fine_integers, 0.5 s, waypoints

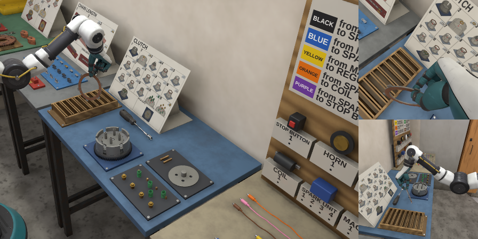R 591 -316 1080, -32 15 -94, 94 21 -28, 0, tips 15 40 123, 16 53 125, 7 45 63, -10 42 56, -22 41 51. Base. Camera -190 -1542 1852, 61 56 -57, 71 -70 7
59111,-31610,108004,-17770,-21524,1235,0,1494,4009,12342,1641,5338,12499,650,4469,6266,-988,4232,5622,-2159,4123,5105,0,0,0

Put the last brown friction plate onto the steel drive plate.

58077,-36073,106279,-13483,-24800,7183,0,1613,4756,12124,1743,4529,12202,648,4465,6248,-1002,4219,5633,-2124,4123,5105,-5,3,-1
